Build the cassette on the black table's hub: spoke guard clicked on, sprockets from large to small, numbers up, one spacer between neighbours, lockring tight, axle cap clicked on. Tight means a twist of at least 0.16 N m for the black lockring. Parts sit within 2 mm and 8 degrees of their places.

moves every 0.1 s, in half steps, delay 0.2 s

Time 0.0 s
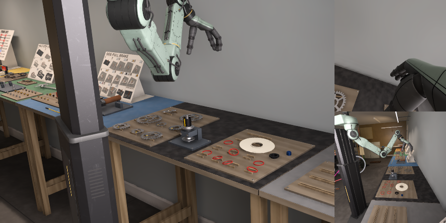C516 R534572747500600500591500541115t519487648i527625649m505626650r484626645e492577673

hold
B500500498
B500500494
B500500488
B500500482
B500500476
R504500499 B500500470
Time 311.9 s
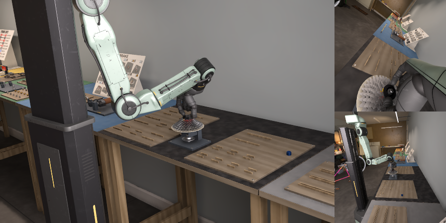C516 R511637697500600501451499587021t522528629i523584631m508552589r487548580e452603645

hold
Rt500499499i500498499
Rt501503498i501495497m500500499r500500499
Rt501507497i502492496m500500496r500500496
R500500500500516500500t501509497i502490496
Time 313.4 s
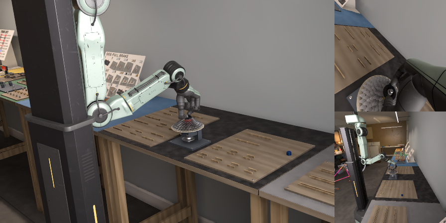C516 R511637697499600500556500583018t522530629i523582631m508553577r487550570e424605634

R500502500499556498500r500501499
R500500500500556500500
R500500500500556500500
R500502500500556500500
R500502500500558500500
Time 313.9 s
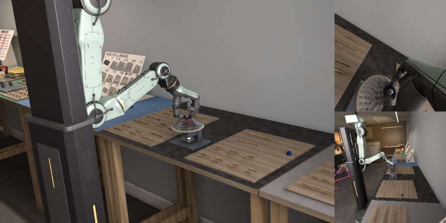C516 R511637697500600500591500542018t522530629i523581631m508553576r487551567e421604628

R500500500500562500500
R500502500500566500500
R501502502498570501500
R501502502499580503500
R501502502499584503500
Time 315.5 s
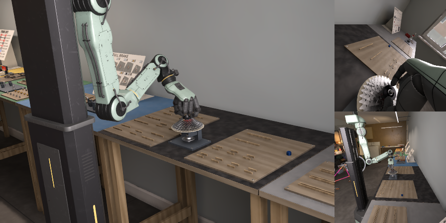C516 R510637697500600500575500434019t521530629i523582631m508553576r487551567e438605646

R500502500500468500500i500501500m500499503r500499503
R500502500500432500500t501501499i500501499m500500507r500498507
R497500499500418500500i500500499m500500507r500498509
R499498496502422499500t501501500m500500507r500499507
R499500498502428499500m500500506r500499505
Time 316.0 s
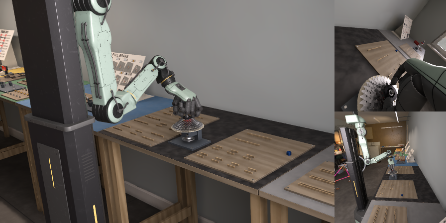C516 R511637697500600500589500455021t521528629i523584631m508553579r487550571e434605640

R501500502502434499500m500500505
R501500502502438499500r500500502
R500500500502442499500
R499498498502444499500
R500498500502444499500
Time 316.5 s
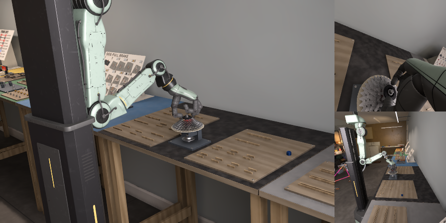C516 R511637697499600499598501520020t522529629i523584630m508553589r487548579e424604629

R502500499502444499500
R502500499502444499500
R501500502502444499500
R500500500500442500500
R502500499500438500500
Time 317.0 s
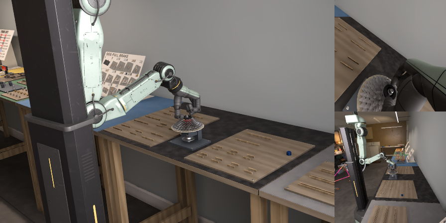C516 R511637697500600500573500568020t522529629i523584630m508553589r487549580e421604631

R502500499501436502500
R500500500499430503500
R501500502498424501500
R503500501500416500500
R500500500499408503500
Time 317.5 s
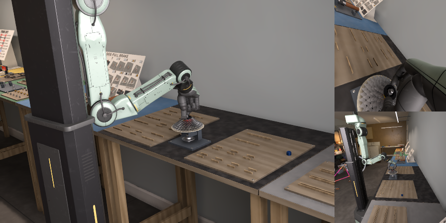C516 R511637697501600500521500598020t522529629i523584630m508553589r487549580e432605637

R500500500499416503500
R502500499499452503500
hold
R497498499499498503500
R498498501
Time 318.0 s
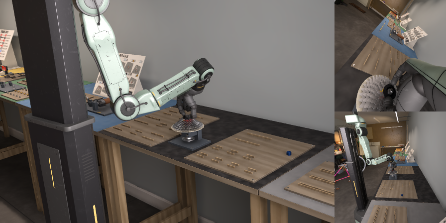C516 R511637697501600501454500589020t522529629i523584630m508553589r487549580e452603644

hold
hold
Ri500499500
Rt500504500i500496500
Rt500505500i500495500
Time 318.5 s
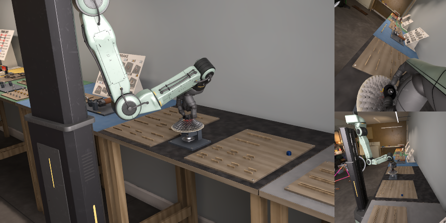C516 R511637697500600500451500587020t522529629i523584630m508553589r487549580e453603645

Ri501495500
Rt500502498i500496498
Rt501508496i502491496m500500497r500500497
R499502498500502500500t501513494i502486493m500500496r500500496
R499500498499530498500t501514495m500500496
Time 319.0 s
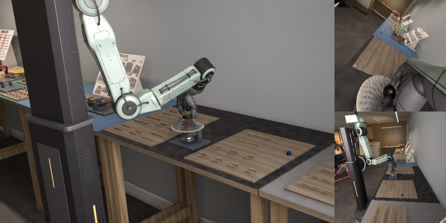C516 R511637697500600500452500587017t522531629i523582631m508553589r487549580e453603645

R499502498497570499500t501515494i503485493m500500496r500500497
R499502498500590500500m500500496r500500497
R499500498502590499500i503485494m500500496r500500497
R499500498500584500500m500500496r500501497
R497500499500574500500m500500496r500501497
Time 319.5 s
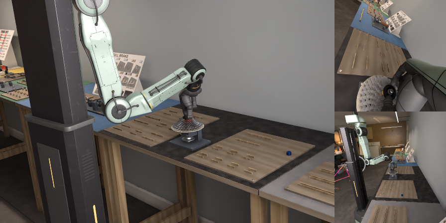C516 R511637697500600499493500600018t523531629i523582630m508553582r487549574e441605641

R497502499501568497500
R497502499501566497500m500501497r500501497
R498500501499562498500
R498500501500558500500
R498500501500556500500r499501499
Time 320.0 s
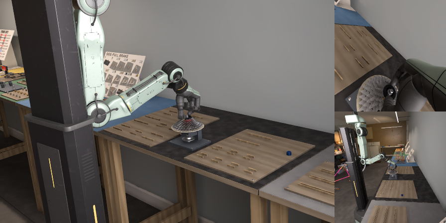C516 R511637697500600500559500580018t523531629i524582631m508553577r487550570e423605633

R498500501499556498500
R498500501499556498500
R498502501500556500500
R500502500500558500500
R501502502500560500500
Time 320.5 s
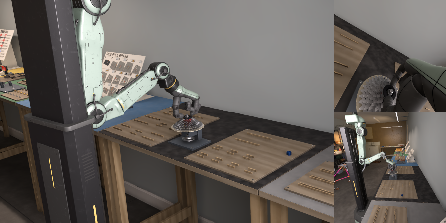C516 R511637697500600500592500538018t522531629i524582631m508554576r486551568e421604628

R499502503498564501500
R501502502499568503500
R501502502501574502500
R499502503498582501500
R501500502498578501500
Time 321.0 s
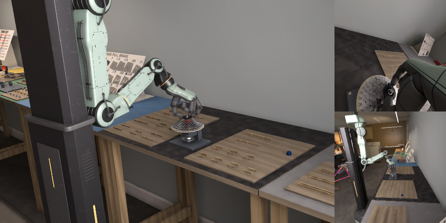C516 R510637697500600500598500480018t522530629i524581631m508554576r486551568e429605633

R501500502499546503500
hold
R499500498500498500500
Rt504516494
R500500500500500500500
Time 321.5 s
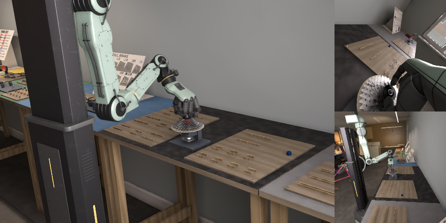C516 R510637697500600500575500434018t520531629i524582631m508554576r486551568e438605645

hold
hold
Rt503513495i501487494
Rt501506498i500494498
Rt500499500i501500500
Ri501501500
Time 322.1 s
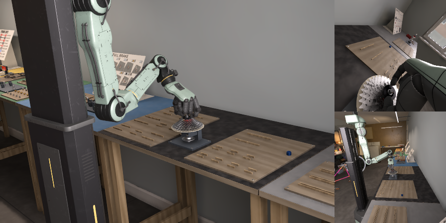C516 R510637697501600500577500436018t521531629i524581631m508554576r486551568e438605645

Rt500499500
Rt500498500i499503500m500499502r500499502
R500500500500498500500i499502500m500499507r500498506
R500500500500470500500t501500500m500498509r501497508
R502502499499436503500m500499509r501498508
R499502498499422503500i499500499m500500506
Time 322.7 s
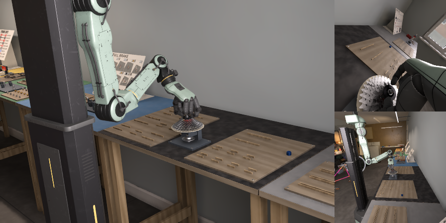C516 R510637697501600501579500438021t521528629i523584631m508553580r486550572e438605645

R499500498502420499500m499501504r500500503
R499500498501426497500
R500500500501434497500r500500501
R500500500502438499500m500500501
R500500500502440499500r500500501
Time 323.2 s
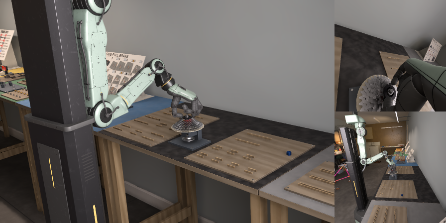C516 R511637697499600499600501497020t522529629i523584630m508553589r487548579e427605631

R500500500502442499500
R500498500502444499500
R502498499502456499500
R502500499502480499500
hold
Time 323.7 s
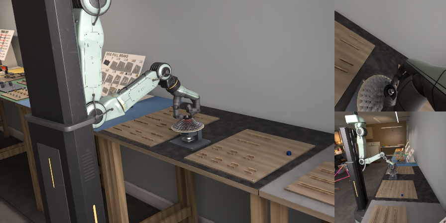C516 R511637697500600499583500555020t522529629i523584630m508553590r487548580e421604629

hold
hold
Rt500503499i500497500
Rt500505499i501495500
Rt500503500
Rt500499500i500499500
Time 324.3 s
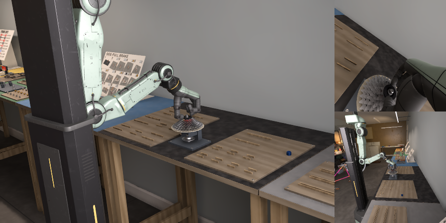C516 R511637697500600500581500559019t522530629i523582630m508553590r487548580e420604629

Rt500505498i500495498m500500498r500500498
Rt501511496i502490496m500500496r500500496
Rt501515494i502486494
Rm500500496r500500496
R500500500500510500500t501516494m500500496r500500497
R500500500500528500500i503485494m501500496r500500497
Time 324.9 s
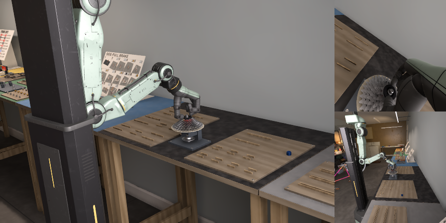C516 R511637697500600500581500559018t522530629i523581630m508553586r487548576e420604629

R500500500500542500500m501500496r500501497
R499500498500546500500t504516494m500500496r500501497
R499502498500546500500
R499502498500548500500m500500497r500501497
R499500498498540501500
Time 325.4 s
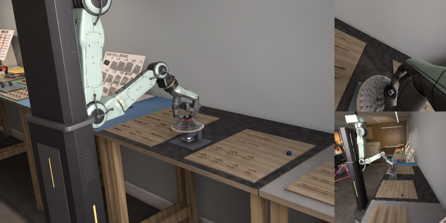C516 R511637697500600500595500531017t519531629i524581631m508553579r487549571e421604628

R500500500498528501500t507516494m500501498r500501498
R500500500500520500500
R499500498500516500500r500502499
R500500500500494500500
R500500500
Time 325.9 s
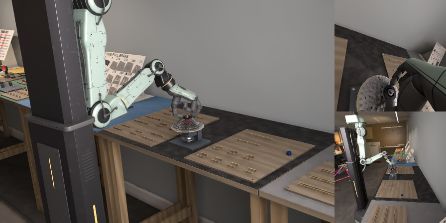C516 R511637697500600500600500504018t517531629i525581631m508554576r487551568e425605629

hold
hold
Rt508516493i501486494
R498500501500508500500
R498502501500516500500
R498502501500522500500
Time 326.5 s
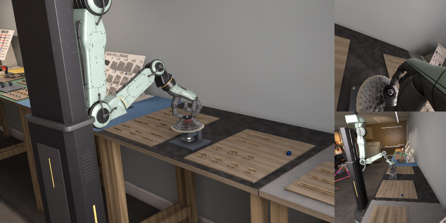C516 R511637697500600500600500508018t519531630i524581631m508554576r487552567e425604629

R498502501500526500500
R497502499500522500500
Rt510516493
hold
R499502496
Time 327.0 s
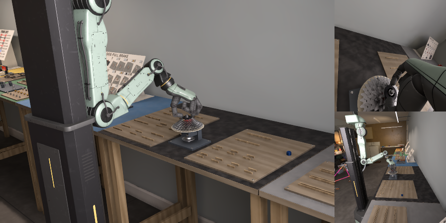C516 R510637697501600500600499492018t518531630i524582631m508554576r487552567e427605631

hold
R499500498500500500500
hold
hold
hold
R500500500500500500500
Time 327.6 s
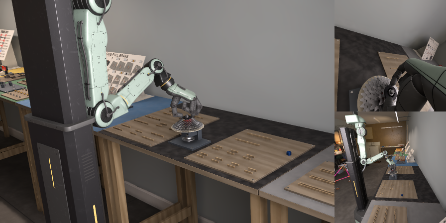C516 R510637697501600500600499494018t520530630i524582631m508554576r487552567e427605631

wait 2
Rt509517493i501485494
Rt507512496i501490496
Rt502504499i500497499
Rt499500500i500501500
Rt499499500
Rt500498500i500502500
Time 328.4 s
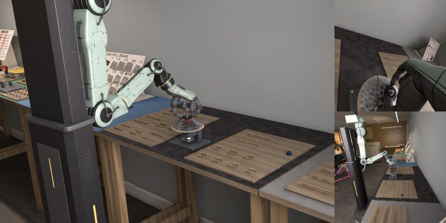C516 R511637697501600500600499495019t521530630i524582631m508554576r487552567e427605631

Rm500499503r500499502
Rt501499499i499501499m500499507r500497507
R499498498500504500500m500498509r500497508
R499494498499508503500i499500500m500500507r500498508
R499488498t501500500m500500506r500499505
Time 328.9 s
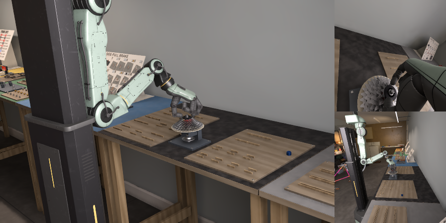C516 R510637697501600500600499494021t521528629i524584631m508553580r487550570e427605631

R500482500r500500503
R500476500r500500502
R500472500
R500476500m500500501
R500482500
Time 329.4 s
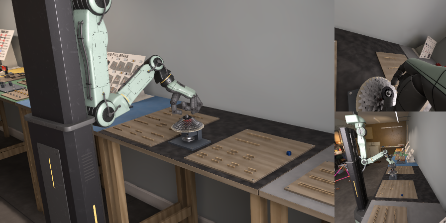C516 R510633697500600500600500490020t522529629i523584631m508552589r487548579e429605633

hold
hold
R504500499i500499500
R519500489t500504500i500496500
R541502477t500505498i500495498m500500499r500500499
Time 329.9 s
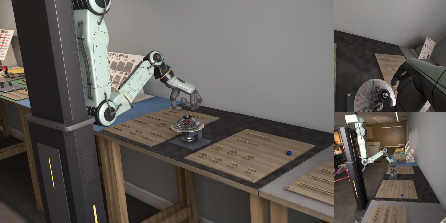C516 R510629697500600500600500490020t522529629i523584631m508552590r487548580e430605634

R567506462t500501500i500499500m500501500r500500501
R586510450t500499500i500499500r500500501
R597512445t501505499i501493498m500500498r500500498
R601516443t500500501i500499500m500500501r500500499
R599520444499502496500t500500501i500502501m500500501
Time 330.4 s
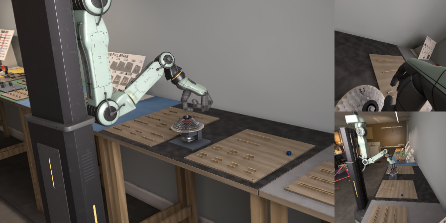C516 R524631689499600500600501490016t522531628i523580630m508553589r487548580e432605637

R598522442r500500501
R598524442501502497500
R599526444501502497500
R601526443
R599524444499502496500
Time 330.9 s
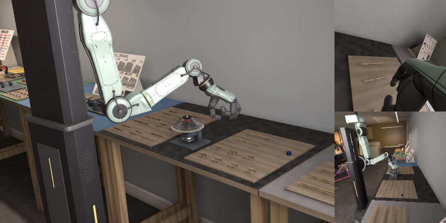C516 R552636674499600500599501490014t522533629i523580631m508553590r487548579e445604642

R599524444
R599526444499502498500
R599524444499502498500
R595524445
R586522450
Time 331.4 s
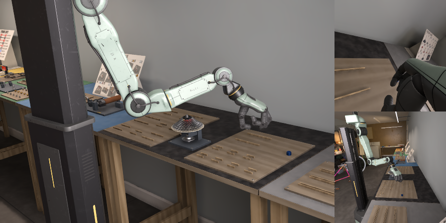C516 R579643658499600500599501488015t522533629i523580631m508553590r487548579e466600643

R574518457499502496500
R560514466
R546510475
R533508484
R520506491
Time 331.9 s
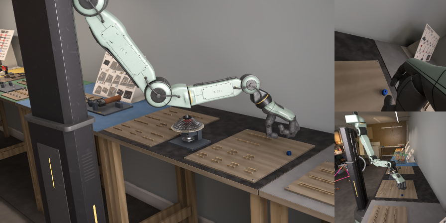C516 R602649645499600500599501487015t522533629i523580631m508553590r487548579e485590640

hold
R502500499
hold
R498500501500502500500
hold
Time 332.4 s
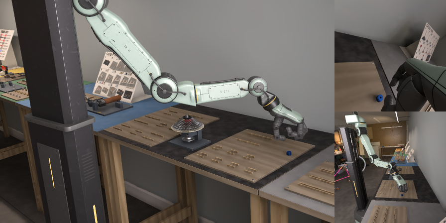C516 R607651642500600500599500487015t522533629i523580631m508553590r487548579e490587639

hold
R500516500500504500500
R500532500500512500500
R500538500500516500500
R500538500500516500500
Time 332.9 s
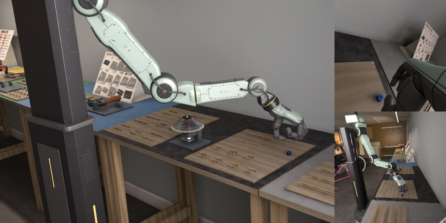C516 R607652642500600500599500485015t522533629i523580631m508553590r487548579e490587639

R500536500500516500500
R500530500499512498500
R498522501499506498500
R498518501
R500514500
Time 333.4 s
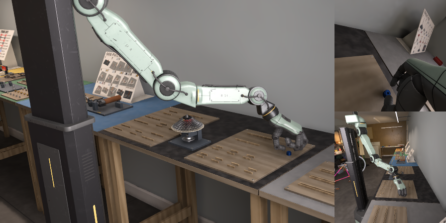C516 R607662642500600500596500471015t522533629i523580631m508553590r487548579e493586641

R500510500
R500504500
hold
hold
Rt500504500i500496500
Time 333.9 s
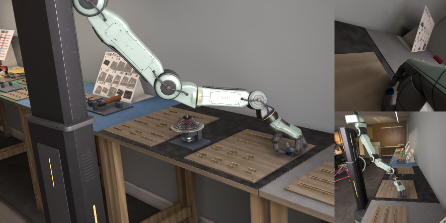C516 R607665642500600500596500471015t522533629i523580631m508553590r487548579e493585641

Rt500507500i501493500
Rt500510500i501491500
Rt500508500i501495500
Rt500495499i500500499
R500502500t500496498i500497498m500500499r500500499
R500502500t500500497i500495497m500499496r500500497
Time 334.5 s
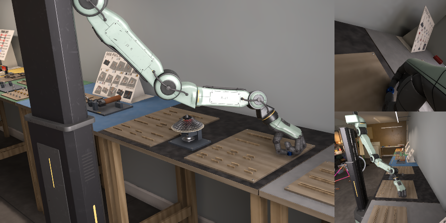C516 R607665642500600500596500471004t522540630i524573631m508553590r487548579e493585641

Rt501504498i501494498r500500496
Rm500500496r500500496
Rt501505499i501495499m500500496r500500497
Rt500505499m500500496r500500497
Ri501494498m500500496r500501497
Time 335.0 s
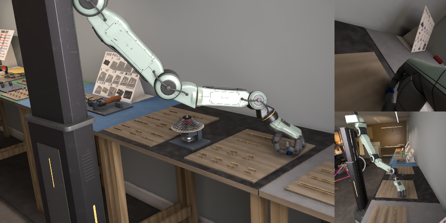C516 R607666642500600500596500471005t523538628i525570630m508552585r487548575e493585641

Rt500506498m500500496r500501497
Rm500500496r500501497
hold
R500498500i501494497m500501498r500501498
R500494500
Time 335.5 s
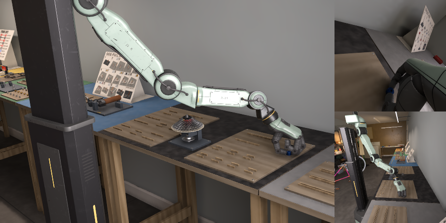C516 R607665642500600500596500471004t522538628i525570631m508552578r487550570e493585641

R500490500m500502498r500501498
R500486500
R498482501
R498482501
R500480500
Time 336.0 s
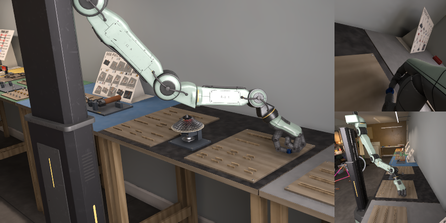C516 R607663642500600500596500471005t522538628i525570631m508554576r487551567e493586641

R500484500
R500492500
hold
hold
R482492510
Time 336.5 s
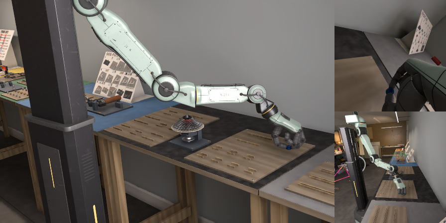C516 R606659642500600500596500471005t522538628i525570631m508554575r487551567e491587641

R459484523500498500500
R438478535500496500500
R426474543500494500500
R417470548501494502500
R408468552501492502500
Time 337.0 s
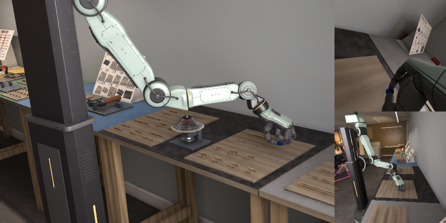C516 R597655648501600500596499472005t522538628i525570631m508554575r487551567e482592642

R403466555499492503500
R399464557499490503500
R399464557501490502500
R399466557501490502500
R401464556501490502500
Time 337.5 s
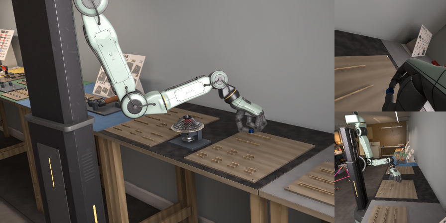C516 R571646662501600499598499480005t522538628i525570631m508554575r487551567e459601644

R401464556501488504500
R402466558501488504500
R402466558501490504500
R405470555501490502500
R410476551501488502500
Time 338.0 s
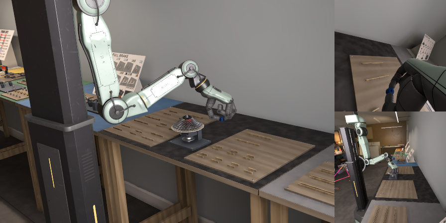C516 R544636678501600500599499490005t522538628i525570631m508554575r487551567e440605641

R419482546499490504500
R427490540499490504500
R437496537501490502500
R444502533501492502500
R454504527501494502500
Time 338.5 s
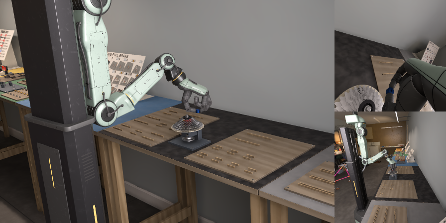C516 R523630689501600499600499498005t522538628i525570631m508554575r487551567e430605635

R465508521501494504500
R479512512501494502500
R491514505
R496510501
hold
